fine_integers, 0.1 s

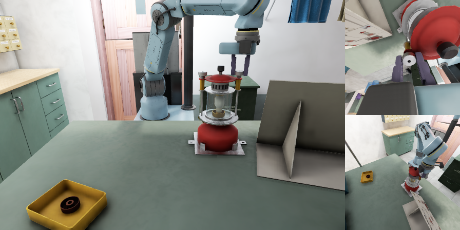R 484 354 257, 1 0 -100, -31 -95 0, 26. Base. Camera 1184 180 405, -92 -7 -39, -6 100 -3
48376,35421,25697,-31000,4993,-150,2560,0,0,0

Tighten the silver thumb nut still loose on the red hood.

48871,35066,25798,-28948,12007,-97,1680,1,7,0
